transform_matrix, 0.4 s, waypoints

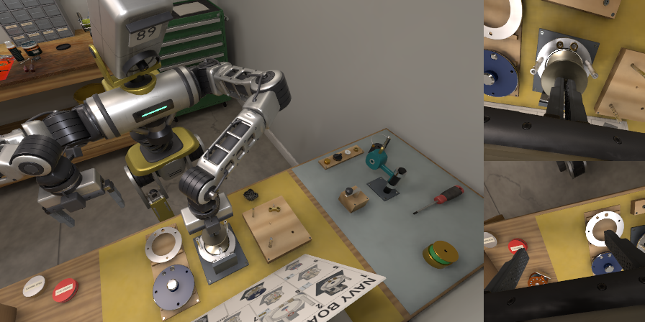R 256 -248 187, 0 0 -100, 17 99 0, 110. L 437 -24 107, 0 0 -100, 17 99 0, 5. Base. Camera 719 -96 692, -56 35 -75, 57 82 -5
right matrix: -0.986 0.168 0.002 0.256 0.168 0.986 0.000 -0.248 -0.002 0.000 -1.000 0.187; gripper: 0.110
left matrix: -0.985 0.171 -0.003 0.437 0.171 0.985 0.001 -0.024 0.003 0.001 -1.000 0.107; gripper: 0.005
base: 0.000 0.000 0.000

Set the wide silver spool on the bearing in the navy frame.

left matrix: -0.985 0.172 0.000 0.436 0.172 0.985 0.001 -0.024 0.001 0.001 -1.000 0.107; gripper: 0.020
